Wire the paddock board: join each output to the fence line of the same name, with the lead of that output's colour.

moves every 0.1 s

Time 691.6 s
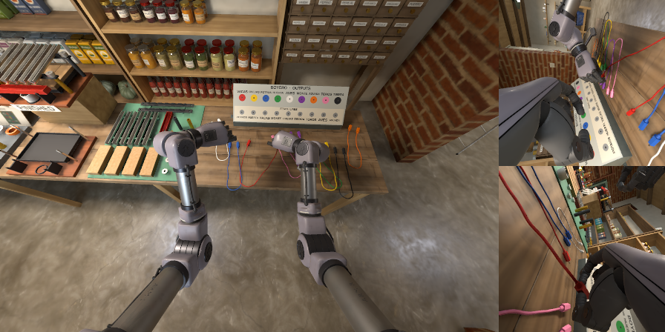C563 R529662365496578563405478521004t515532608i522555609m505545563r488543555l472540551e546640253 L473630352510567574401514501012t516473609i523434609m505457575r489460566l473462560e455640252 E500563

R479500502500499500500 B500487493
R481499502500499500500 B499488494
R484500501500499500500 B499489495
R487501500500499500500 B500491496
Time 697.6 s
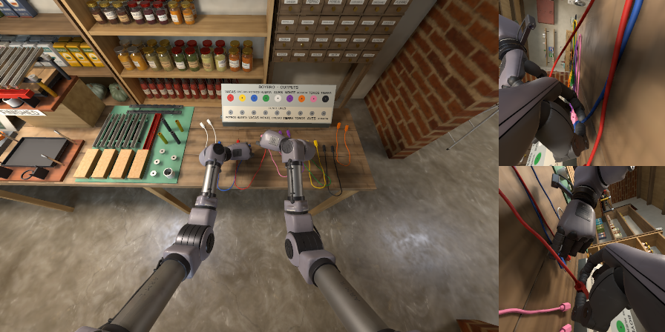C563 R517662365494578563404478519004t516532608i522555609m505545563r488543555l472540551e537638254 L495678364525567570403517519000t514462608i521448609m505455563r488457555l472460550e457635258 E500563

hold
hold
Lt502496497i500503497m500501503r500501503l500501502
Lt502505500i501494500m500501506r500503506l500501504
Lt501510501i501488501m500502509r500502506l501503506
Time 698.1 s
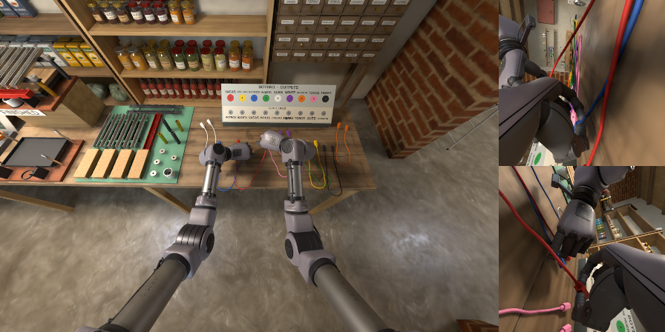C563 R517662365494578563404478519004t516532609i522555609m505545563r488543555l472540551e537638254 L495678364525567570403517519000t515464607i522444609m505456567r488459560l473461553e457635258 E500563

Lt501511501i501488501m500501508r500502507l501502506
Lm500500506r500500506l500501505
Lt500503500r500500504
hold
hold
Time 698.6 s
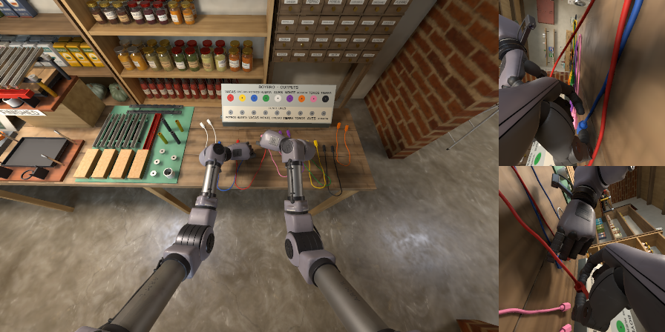C563 R517662365494578563404478519003t516532609i522555609m505545563r488543555l472540551e537638254 L495678364525567570403517519013t515473608i523434610m505456574r489460566l473463559e457635258 E500563

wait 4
L500498500501501502500
L500495500501503503500
L500491500
L499488501
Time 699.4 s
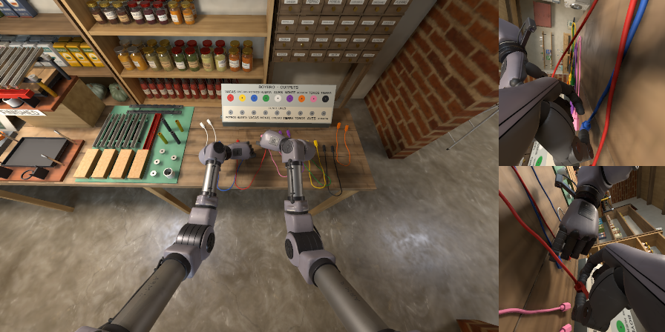C563 R517662365494578563404478519003t516532609i522555609m505545563r488543555l472540551e537638254 L495676364525567570403514522013t515473608i523434610m505456574r489460566l473463559e458635259 E500563

L500487500
L500486499
L495485496
L489482492
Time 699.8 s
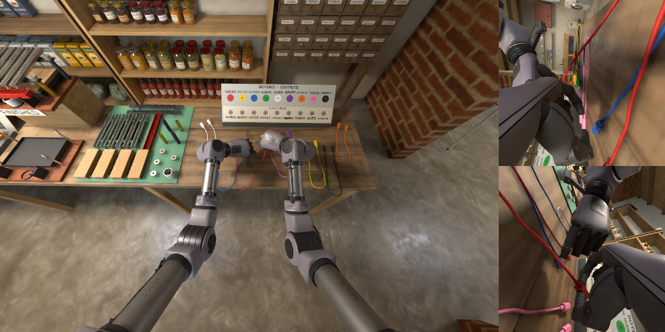C563 R517662365494578563404478519003t516532609i522555609m505545563r488543555l472540551e537638254 L494670364525567570403514522013t515473608i523434610m505456574r489460566l473463559e458635258 E500563

L482476486
L478471483
L478471483
L479471484
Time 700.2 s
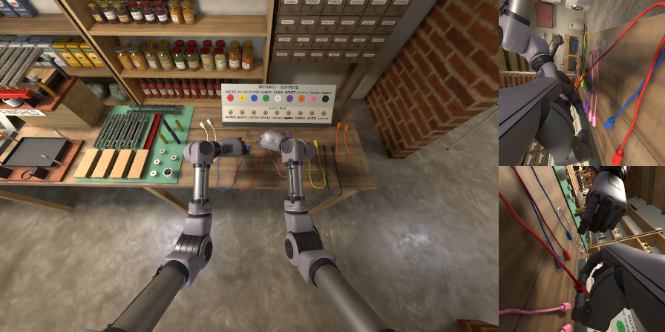C563 R517662365494578563404477519003t516532609i522555609m505545563r488543555l472540551e538638254 L485658357525567570403514521013t515473608i523434610m505456574r489460566l473463559e455640252 E500563

L484477487
L489484491
L494492496
hold
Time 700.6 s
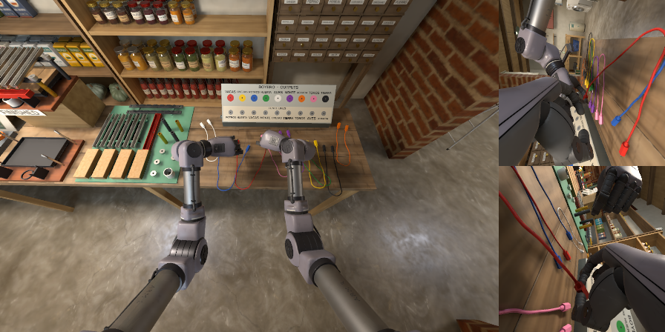C563 R517662365494578563404478519003t516532609i522555609m505545563r488543555l472540551e538638254 L480651353525567570403514521013t515473608i523434610m505456574r489460566l473463559e452641250 E500563

hold
hold
L501507507500497500500
L503515515500493500500
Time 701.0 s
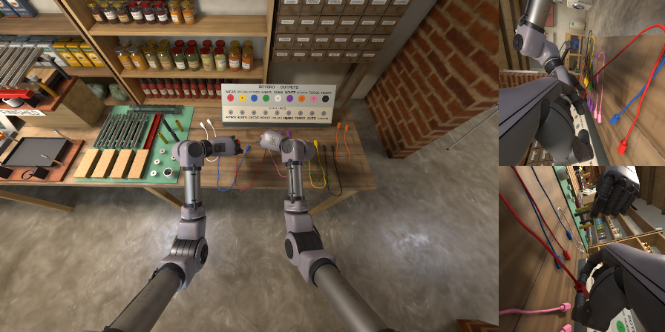C563 R517662365494578563404478519003t516532609i522555609m505545563r488543555l472540551e538638254 L480653355523567571403514518013t515473608i523434610m505456574r489460566l473463559e452641251 E500563

L505524524500488500500
L506531531501484500500
L506535534501482501500
L506535533500483501500
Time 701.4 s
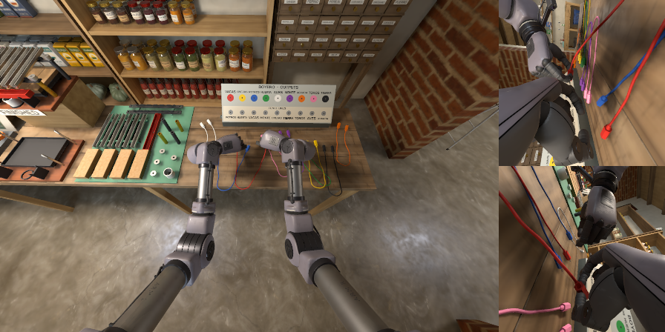C563 R517662365494578563404478519003t516532609i522555609m505545563r488543555l472540551e537638254 L482667368506567574401514496013t515473608i523434610m505456574r489460566l473463559e457639253 E500563

L505530527500488500500
L502525519501493500500
L500520513
L500517509
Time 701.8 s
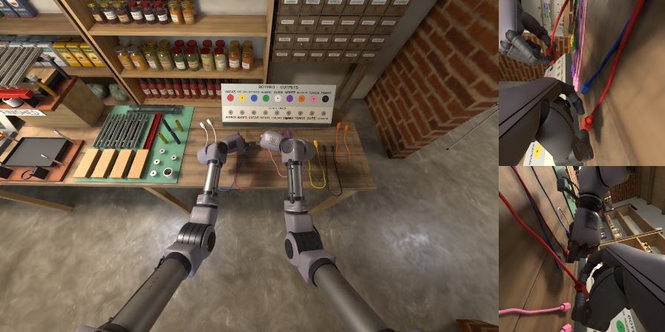C563 R517662365494578563404478519003t516532609i522555609m505545563r488543555l472540551e537638254 L483677376500567574402514487013t515473608i523434610m505456574r489460566l473463559e459634259 E500563

L500510505
hold
hold
hold
Lt500496500i500503500
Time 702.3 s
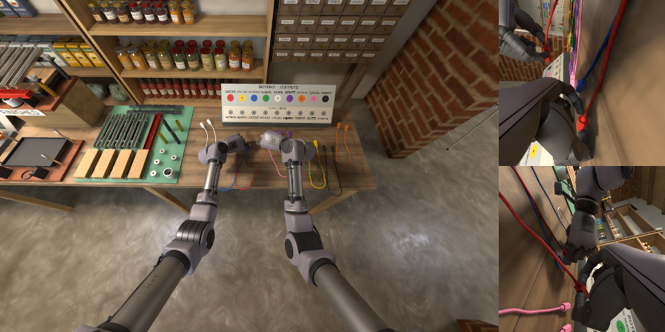C563 R517662365494578563404478519003t516532609i522555609m505545563r488543555l472540551e537638254 L483679377500567574402514487013t515473608i523434609m505456574r489460566l473463559e458633261 E500563

Lt500494500i499505500
hold
Li499505500
Li499505500
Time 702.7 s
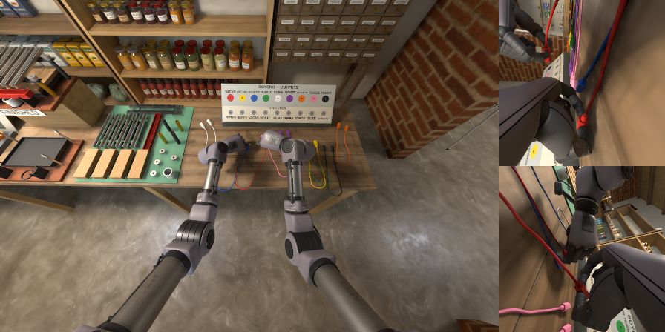C563 R517662365494578563404478519003t516532609i522555609m505545563r488543555l472540551e537638254 L483679377500567575402514487004t515467608i522440610m505456574r489460566l473463559e458633261 E500563

Lt500501500i500502500
Lt501496497i500506496m500500498r500500499l500500499
L499499499t502487493i499512492m500500497r500500497l500500498
L499492496t503484492i499514491m500500497l500500497
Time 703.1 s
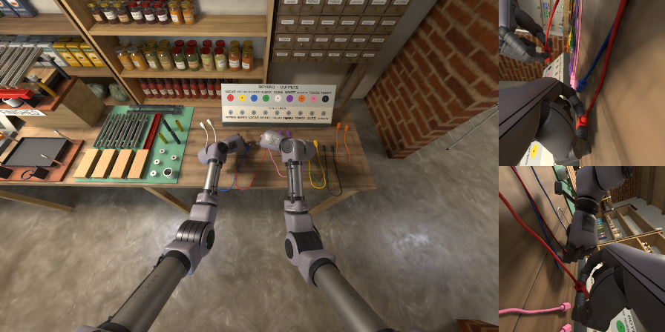C563 R517662365494578563404478519003t516532609i522555609m505545563r488543555l472540551e537638254 L483678376500567574402514487003t515467607i522442608m505456572r489460564l473463558e458633261 E500563

L499484492499499500500t502490495i499509495m500500497r500500497
L498476489495498497500t502492497i499507497m500500497r500500497l500500498
R500499499 L496471487491497494500m500500497l500500498
R498495497497501502500t501511495 L494470488488497492500t502490496i499509496m500500497r500500497l500500498
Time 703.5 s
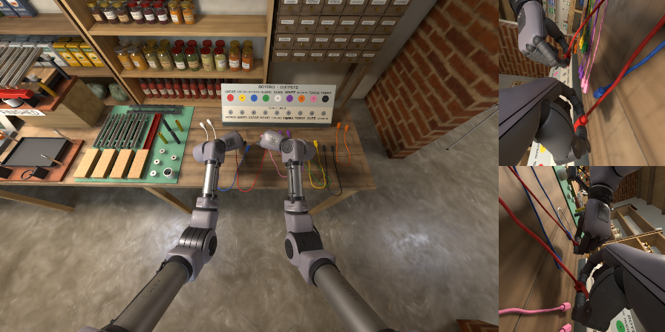C563 R517662365494578562405477519003t516532609i522555609m505545563r488543555l472540551e537638254 L482668371501573568403518483002t514466607i522443609m505456568r489460561l473463555e459636257 E500563

R496491494494501504500 L493472489486497490500t503488494i499511494m500500497l500500498
R494486491491502505500 L492473489486496490500t503486494i499513493m500500497r500499497l500499498
R492482488489503507500 L492473489486496491500t504484492i499514491m500500497r500499497l500499498
R491478485487503508500 L492473488485496490500t504486493i499513492m500500497l500499498
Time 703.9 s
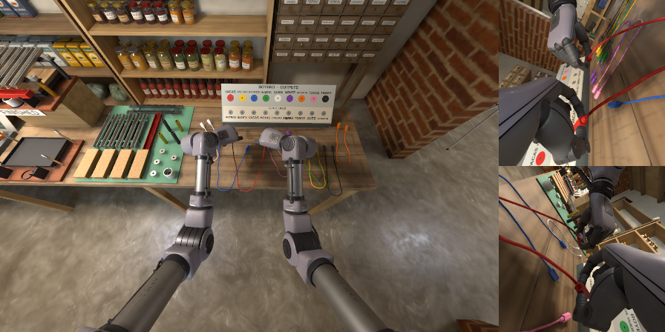C563 R514656360488585551408472526003t514532608i522555609m505545563r488543555l472540551e536637254 L479656366509585552408527472001t514466608i522443609m505456565r488459557l473462553e457635258 E500563

R490477484486503509500 L493473489485496490500t504485492i499514491m500499498r500499498
R490476485485503509500t503511495i499490495 L492474489486496490500t505483491i499516490l500499499
R490477484485503509500t503513493i499488493 L492474489486497490500i499515490m500499499r500498499
R490477484485504510500t503513494i499489494 L492474489486497491500t504486493i499513492l500499499
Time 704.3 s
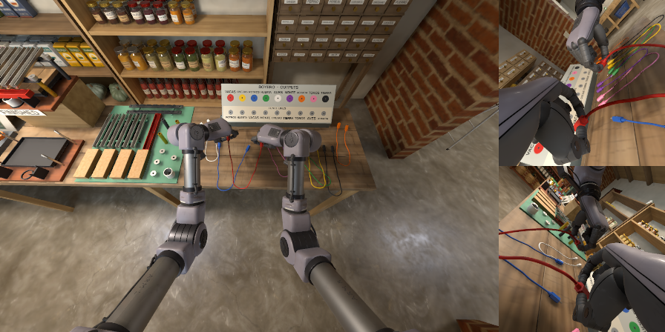C563 R509646352478592533414466537003t514532608i522555610m505545563r488543555l472540551e534636255 L475645360520592533414533461002t514466608i522443609m505455563r488457556l472461551e452634261 E500563

R490477483484504510500t503510495i499491495 L492474489486496491500t504485492i499514491l500499499
R491477483485503509500t504512494i499490494 L493474488485496490500t503489495i499511494
R491477484485503509500t504514493i499488493 L493474489485496490500t503491496i499508496
R490477484485503510500t503510495i499491495 L492475489486496490500
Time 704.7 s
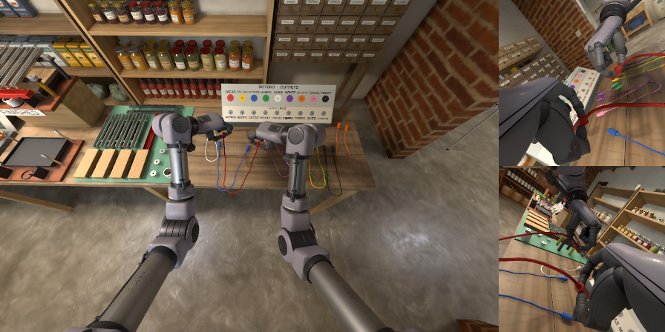C563 R505636344466593513421464550003t514532608i522555610m505545563r488543555l472540551e532635257 L473634354531594515422534448002t514466608i522443609m505455562r488457555l472460550e446632264 E500563

R490478485485503509500 L492476489487497490500t503492496i499507496
R492483487488502507500t503512494i499489494 L493482491489498493500
R494487490491502506500i499490494 L495487494492498495500
R496490492493502505500t503510495i499491495 L498490495494498496500
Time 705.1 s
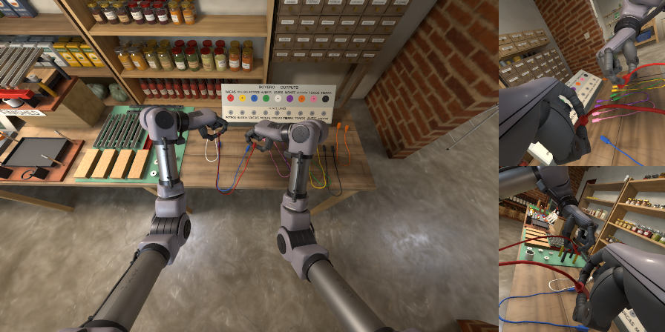C563 R501629339457590500427465559003t514532608i522555610m505545563r488543555l472540551e531634258 L470627350540592503427534440002t515466608i522443609m505455562r488457555l472460550e440630266 E500563

R497493494494501504500 L498492496495499496500
R498496497 L498495498
L499498500
R500499500
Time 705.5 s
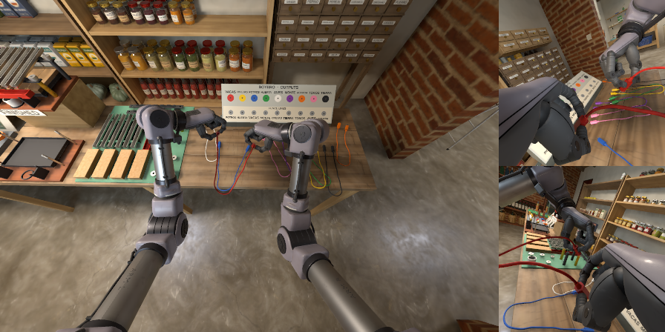C563 R500627337455589496428466560003t514532608i522555610m505545563r488543555l472540551e531633258 L470625349543590500428534439002t515466608i522443609m505455562r488457555l472460550e438629267 E500563

hold
R500500500
hold
hold
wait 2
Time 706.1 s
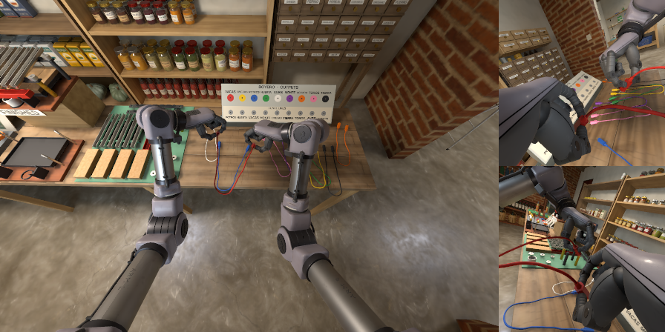C563 R500627337455589496428466560003t514532608i522555610m505545563r488543555l472540551e531633258 L470625349543590500428534439002t515466608i522443609m505455562r488457555l472460550e438629267 E500563

B502500500
B509500500
B522500499
B536500499
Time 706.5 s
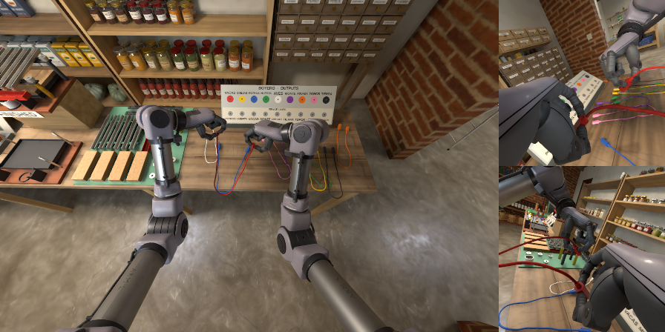C563 R500627337455589496428466560003t514532608i522555610m505545563r488543555l472540551e531633256 L470625349543590500428533439002t515466608i522443609m505455562r488457555l472460550e438629265 E500563

L500498504500500500500 B547500498
B556500498
B562500498
Rt504510495 B562500498
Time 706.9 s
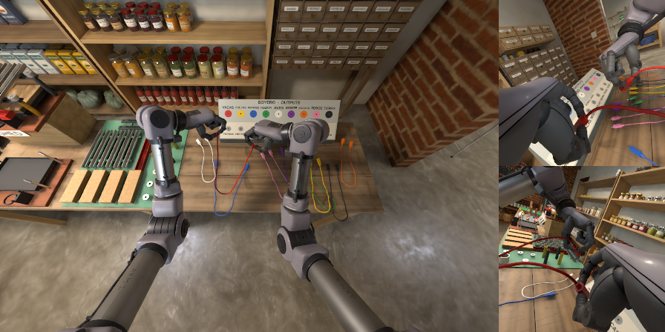C563 R500627337454589496428466560003t514532608i522555610m505545563r488543555l472540551e531633254 L470625349543590500428533439002t515466608i522443609m505455562r488457555l472460550e438630263 E500563

B560500497
B553500498
B546500498
B536500499
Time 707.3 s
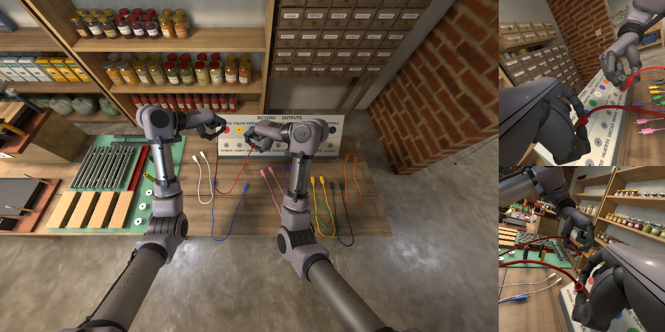C563 R500627337455589496428466560003t515532609i522555610m505545563r488543555l472540551e531633256 L470625349543590499428533439002t515466608i522443609m505455562r488457555l472460550e438630265 E500563

L500500499 B523500499
hold
hold
hold
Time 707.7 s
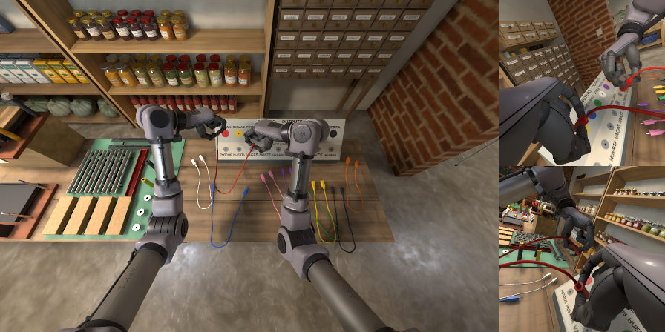C563 R500627337455589496428466560003t515532609i522555610m505545563r488543555l472540551e531633258 L470625349543590499428533439002t515466608i522443609m505455562r488457555l472460550e438629267 E500563

hold
hold
hold
hold
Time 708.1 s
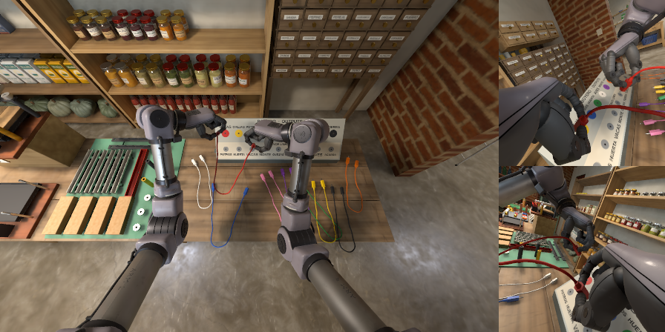C563 R500627337455589496428466560003t515532609i522555610m505545563r488543555l472540551e531633258 L470625349543590499428533439002t515466608i522443609m505455562r488457555l472460550e438629267 E500563

hold
hold
hold
R500512504 L501509505499500499500
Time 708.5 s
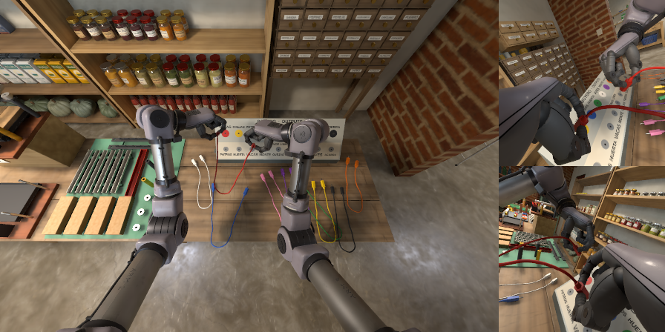C563 R500627338454589496428466560003t515532609i522555610m505545563r488543555l472540551e531633258 L470625349543590499428533439002t515466608i522443609m505455562r488457555l472460550e438629267 E500563

R500526508499500501500 L502518511497501499500
R500540511498500501500 L502527517495502498500
R500546514498500501500t503512495i499490494 L502531521495502498500t503490495i499509495
R500543516498500501500t503514494i499488493 L501528519497501499500t504488494i499511493
